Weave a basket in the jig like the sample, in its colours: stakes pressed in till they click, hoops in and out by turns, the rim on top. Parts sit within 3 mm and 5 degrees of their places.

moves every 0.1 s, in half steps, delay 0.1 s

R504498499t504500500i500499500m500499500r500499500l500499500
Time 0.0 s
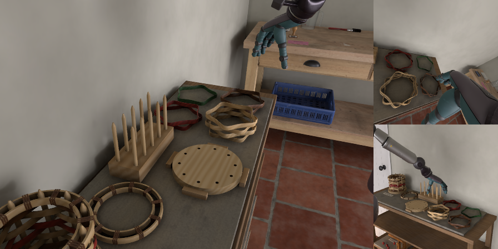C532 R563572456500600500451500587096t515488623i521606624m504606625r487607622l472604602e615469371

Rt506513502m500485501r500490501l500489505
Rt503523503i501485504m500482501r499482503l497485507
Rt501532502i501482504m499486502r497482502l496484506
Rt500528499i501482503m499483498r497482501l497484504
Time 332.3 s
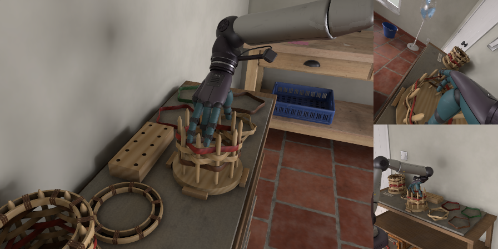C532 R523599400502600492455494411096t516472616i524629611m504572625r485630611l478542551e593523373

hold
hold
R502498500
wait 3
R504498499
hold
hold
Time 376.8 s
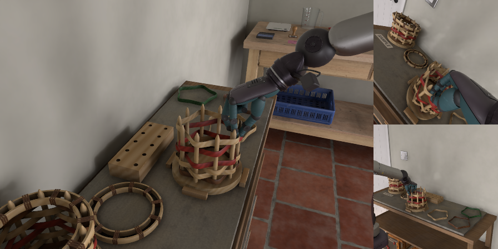C532 R534595394488599497401488506000t514540623i523551625m506553625r490543556l478542551e644509371

hold
R502500500
R502504500
R502508500
R502510500
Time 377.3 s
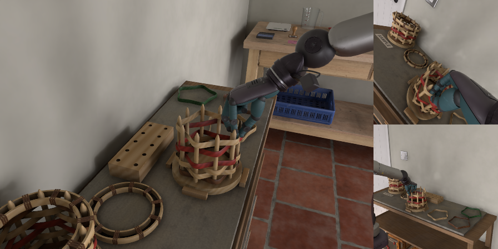C532 R534595394488599498401488506000t515540623i524550625m506553624r490543556l478542551e644509371

R502510502
R504512501
R504512499
R502512500
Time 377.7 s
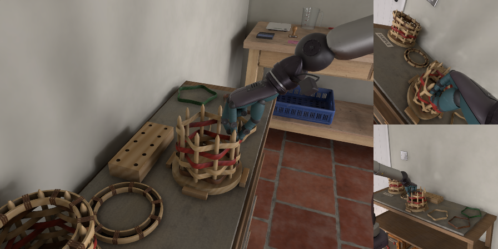C532 R535597394488599498401488506000t515540623i524550625m506553624r490543556l478542551e642509370

R502512500
R502512500
R502510502
hold
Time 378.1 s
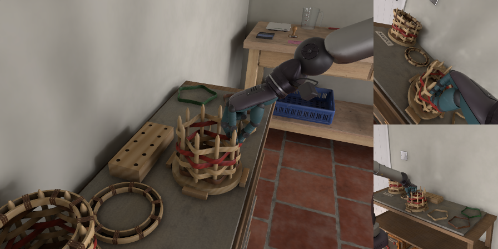C532 R534599394488599498401488506000t515540623i524550625m506552624r490543556l478542551e641509369

hold
R502502500
hold
hold
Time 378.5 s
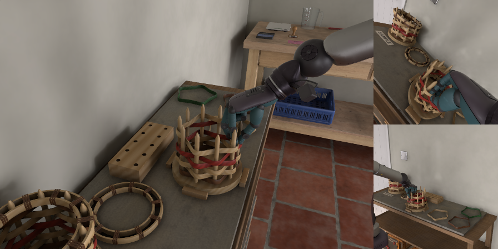C532 R534600394488599498401488506000t515540623i524550625m506552624r490543556l478542551e640509368

hold
R502498500500504498500
R502498498500506498500
hold
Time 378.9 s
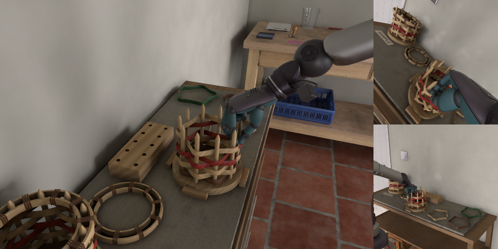C532 R535600394489599498401489507000t515540623i524550625m506552624r490543556l478542551e640509368

R502498498
hold
hold
hold
Rt499499498i501508501m501508499
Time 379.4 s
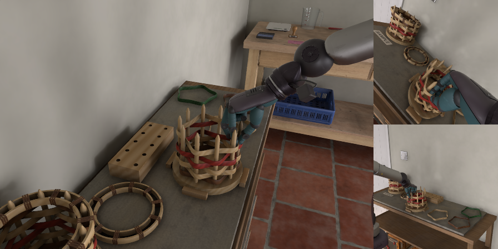C532 R535600394489599498401489509000t515540623i524550625m506553624r490543556l478542551e641509369

Rt496480500
Rt497478501i499508501m502508499
Rt497474501i500508501m502508499
Rt498484500i500508500m501511501
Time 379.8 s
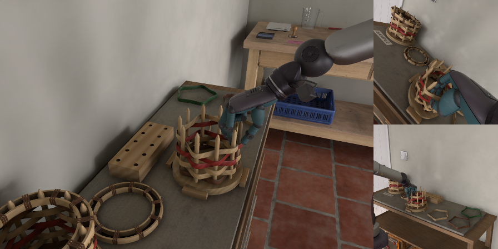C532 R535600394489599498401489509018t512526624i524558626m507560623r490543556l478542551e641509369

Rt498494500i499508500m498513502
Rt499500500i498508499m497514502
Rt500502500i498509499m497510501
Ri499510499m498505501
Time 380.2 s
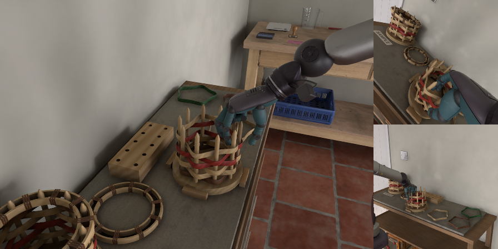C532 R535600394489599498401489509044t510513624i523567626m507575624r490543556l478542551e641509369

Ri499510500
Rm499501500
hold
hold
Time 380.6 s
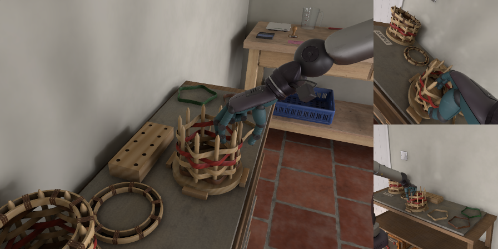C532 R535600394489599498401489509051t510514624i521579626m505580625r490543556l478542551e641509369

hold
R502482500t505513501i502489500m502489501r500497510l501497509
R502464500
R502444500i502489499m501488500
R503434506t502509498i500494499m500495498r500500502l500500501
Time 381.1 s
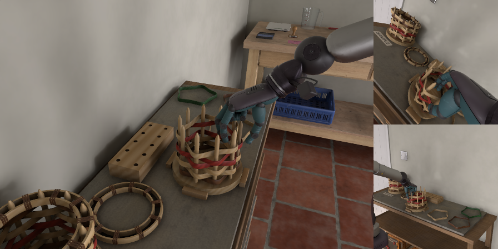C532 R534597393489599498401489509034t513523625i523572626m506572626r490540563l479539558e643509370

R507432523500496500500t501502500i500497500m500497500r500500501l501500500
R516440546500490500500t501511497i499494499m500494498r500500499l501500499e527504525
R525462569502480498500t500497500i500501500m500501500r500500501l501500500
R532484587501470496500t500497500i501501500m500501500e463496481
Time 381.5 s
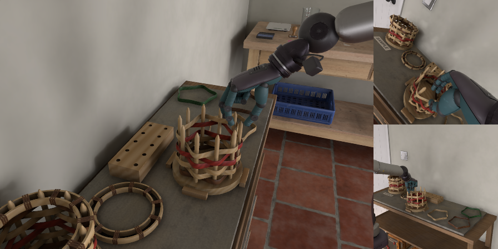C532 R535586397489599498401489507020t515531624i523565625m506566625r490540565l479539559e649510374

R532496593503466494500t499494502l500500501e401492422
R528494589504466497500e355500394
R525494585504466499500
R526504587504464499500
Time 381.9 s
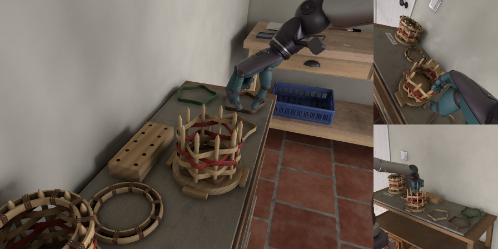C532 R542584413493600498401493487024t515527625i524566625m506567625r490540566l479539560e629510362

R528518593502464498500
R531538597502464498500
R533556598501464496500e372548569
R535572598501466496500e384554584
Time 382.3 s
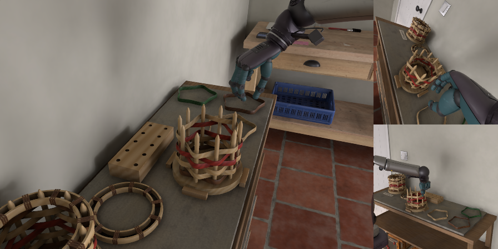C532 R545587427495600498405494469024t515527625i524566625m506567625r490540566l479539560e611514364

R535580596501466496500e399560594
R535584594502468498500e416562600
R534584592504468497500e431564602
R531584585503470496500e442566598
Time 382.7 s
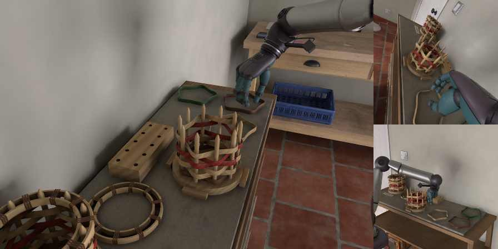C532 R551600443497600498414497450024t515527625i524566625m506567625r490540566l479539560e593523379

R528580575503470496500e456564591
R521576556502478498500e467556573
R515570536e477544552
R508552517e484528528
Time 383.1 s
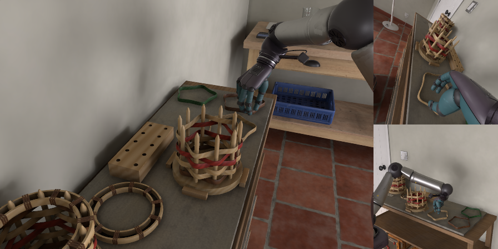C532 R556614457500600500424500436024t515527625i524566625m506567625r490540566l479539560e584534395

R505530507
hold
hold
hold
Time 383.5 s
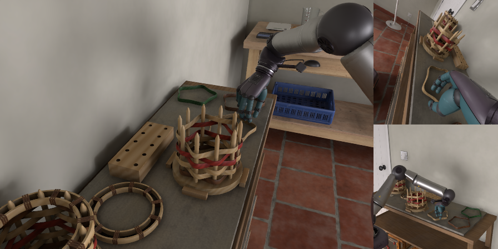C532 R557621459500600500425500434024t515527625i524566625m506567625r490540566l479539560e582538399

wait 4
R500498498
R500496498
hold
hold
hold
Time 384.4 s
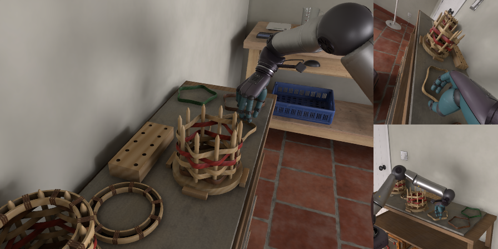C532 R557621459500600500424500434024t515527625i524566625m506567625r490540566l479539560e582538399

R499506496t500507499i500496500m500496500
R497514496500498498500
R497522496t500506499i500496500m500496500
R500524498t500504500i500496500m500496500
R502518498i500496500m500496500
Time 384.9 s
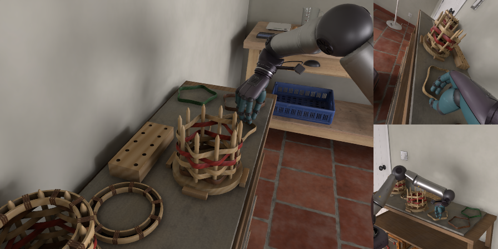C532 R556623459501600500425500434014t515533624i524562625m506563625r490540566l479539560e581539399

R502512498t500503500i500496500m500496500
Rt500503500i500495500m500496500
Rt500504500i500495500m500496500
R502500500i500495500m500496500
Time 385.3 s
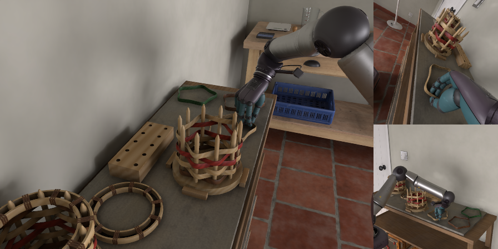C532 R556625459501600500425500434004t515537624i524556625m506557625r490540566l479539560e581539400

R502500500t500504500i499495500m500496500
Rt500499500i499500500m500495500
Rt501508497i499496498m500497498r500500499l500500499
Rt503523490i497489495m499491494r500500497l500500498
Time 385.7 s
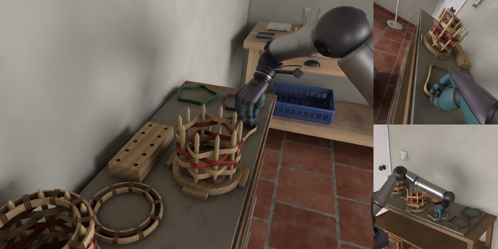C532 R556625459501600500425500434001t515538625i524553626m506553626r490540566l479539560e581539400

R502496500t505537480i496482491m499486490l501500497
R502470498t506538478i495481490m499483490r500500497
R501438496r500500497l501501497e512478484
R499402494i497480490r500500497e523466475
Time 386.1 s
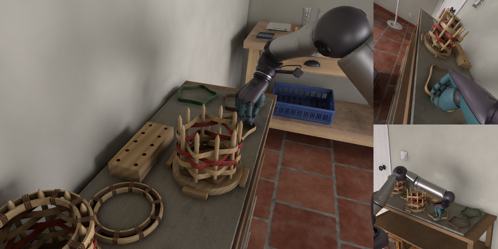C532 R556625459501600500425500434000t514541623i522553625m504553624r490540563l479539557e581539400

R499376494t506536479r500500497l500500498e529462472
R499362492r500501497l500500498e535460473
R499358490e535462475
R495366478m499483489r500501497l500501498e535462471
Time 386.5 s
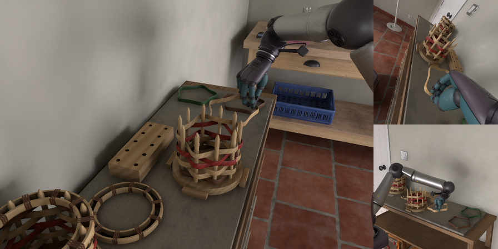C532 R556606458501600500425500434000t515542623i523552625m505553625r490540560l479540554e586533395

R489380459498502502500e533462461
R476414426
R464446396497504504500m498483490r500501499l500501499
R455472375495504505500
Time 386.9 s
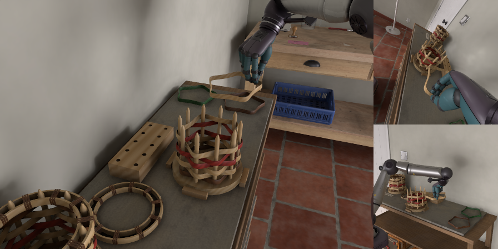C532 R554585452500600500425500434000t515541623i523552625m507553624r490541557l478540552e592526388

R454480369495504507500e553458410
R454484369495504507500r500501499l500501499e557462416
R454484369495504507500e565466425
R454486369495506507500e574468438
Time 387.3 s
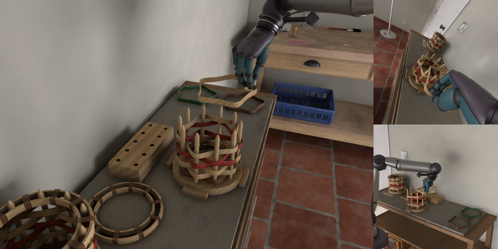C532 R544580427496600497423495436000t515542623i523552625m505553624r490542556l478542551e603517369

R457490375e574474450
R467512402497504504500
R479532436
R492534469
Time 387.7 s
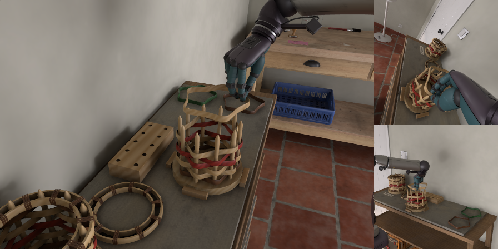C532 R537579409494600495422492438000t515542623i523552625m505553624r490543556l478542551e612513363

hold
hold
hold
hold
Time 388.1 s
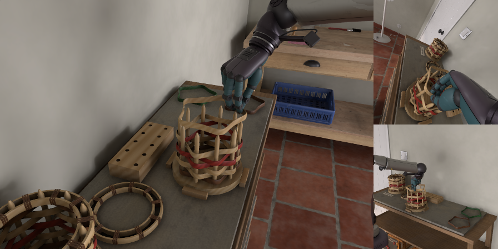C532 R536584404493600495421491439000t515542623i523552625m505553624r490543556l478542551e613513362

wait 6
R502500502
Rt505535480
hold
hold
R504500501496506503500
R504504501492510503500
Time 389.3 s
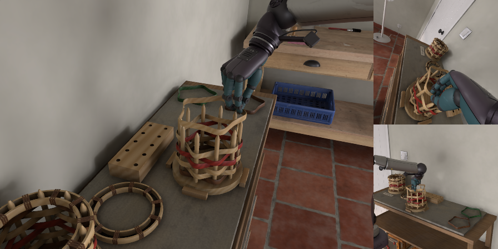C532 R535584405493600495421491439000t515541623i523552625m505553624r490543556l478542551e613513362

R504510501
R502516500
R502520500
R502522500
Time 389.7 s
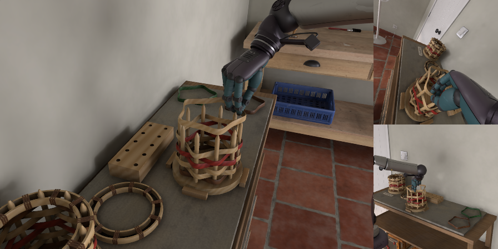C532 R536586405492599492419488443000t515541623i523552625m505553624r490543556l478542551e613513363

R502522500
R502522500
R502524500502500498500
R502524500501500496500
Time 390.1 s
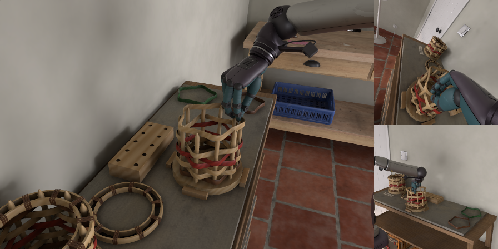C532 R535590405492599492419488443000t515541623i523552625m505553624r490543556l478542551e611514363

R502518500
hold
hold
hold
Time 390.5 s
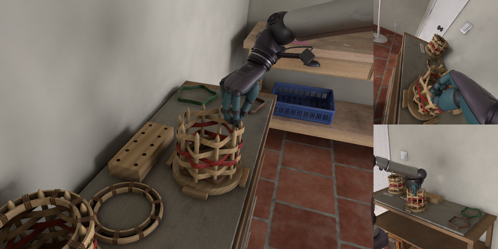C532 R535593404494599492419490443000t515541623i523552625m505553624r490543556l478542551e610514363

hold
R502502502498500500500
R502506502496500501500
R502510502492500499500
R502512502490500497500e472510502
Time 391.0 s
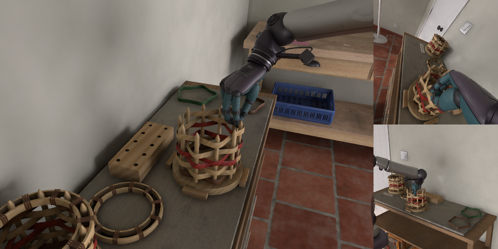C532 R535594405494599491419490443000t515541623i523552625m505553624r490543556l478542551e609514363

R502512502e474510501
R502512502
R502516502
R502518502
